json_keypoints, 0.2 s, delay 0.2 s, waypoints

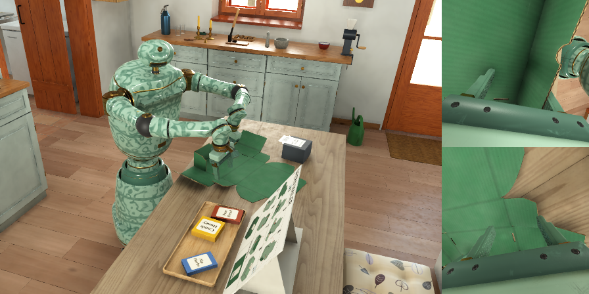R 676 -150 67, 1 19 -98, 0 -98 -19, 80. L 512 61 26, -25 -13 -96, -97 0 26, 78. Base. Camera 1443 -1241 893, -52 71 -47, 80 60 4
{"right": {"points": [674.6, -172.5, 185.1, 675.5, -101.1, 76.4, 675.5, -199.4, 57.9]}, "left": {"points": [542.4, 76.5, 141.1, 464.6, 61.3, 38.6, 559.0, 61.6, 13.5]}, "base": [0.0, 0.0, 0.000]}

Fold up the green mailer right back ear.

{"right": {"points": [677.4, -214.5, 139.3, 677.8, -119.8, 50.3, 678.0, -211.0, 9.3]}, "left": {"points": [545.4, 77.5, 126.1, 463.5, 62.2, 26.4, 559.3, 62.0, -2.2]}, "base": [-0.1, -0.1, 0.000]}
